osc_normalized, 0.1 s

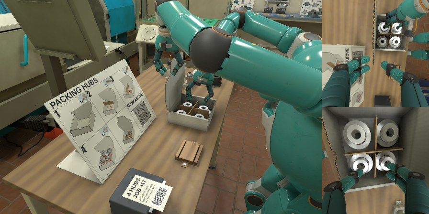R 433 -100 935, 15 0 -99, 99 -2 15, 53, tips 0 -37 146, 12 33 147, -12 33 147. L 527 57 1118, 1 -17 -98, -100 2 -1, 25, tips 0 21 145, 12 -20 147, -12 -20 146. Base. Camera 274 778 1422, 31 -79 -52, -93 -37 1

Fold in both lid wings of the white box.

[0.002, -0.049, 0.135, -0.017, 0.005, 0.000, 0.33, 0.000, 0.007, 0.003, 0.000, 0.000, 0.000, 0.000, 0.000, 0.000, 0.000, 0.000, 0.000, 0.000, 0.000, 0.000, 0.60, 0.000, 0.000, 0.000, 0.000, 0.000, 0.000, 0.000, 0.000, 0.000, 0.000, 0.000, 0.000]
